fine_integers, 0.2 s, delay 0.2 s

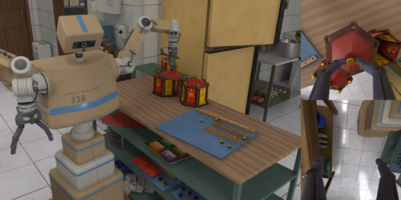R 289 -373 190, 0 0 -100, 0 100 0, 126, tips 0 -74 146, 0 74 147. L 6 705 228, 0 -1 -100, -91 42 -1, 17, tips 0 17 145, 0 -16 145. Base. Camera 1324 -718 790, -68 63 -38, 68 73 1
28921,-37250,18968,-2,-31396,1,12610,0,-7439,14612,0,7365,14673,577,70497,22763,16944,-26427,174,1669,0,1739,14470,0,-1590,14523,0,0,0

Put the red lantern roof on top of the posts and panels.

28937,-37204,18981,-2,-31385,3,12610,0,-7436,14613,0,7360,14675,-5634,74315,22235,16963,-26205,548,198,0,-387,13483,0,1392,12914,-21,-3,0
